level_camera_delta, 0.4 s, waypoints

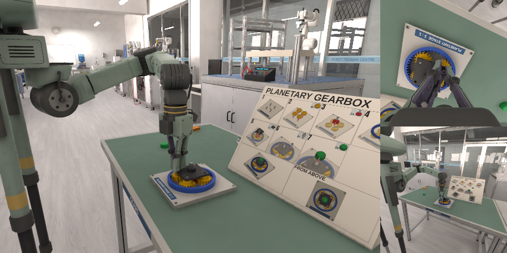R -40 291 638, 0 100 0, -76 0 65, 8. Base. Camera 354, 0 27 96, 100 0 0

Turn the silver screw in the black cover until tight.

R498500502500548500492 B500500500
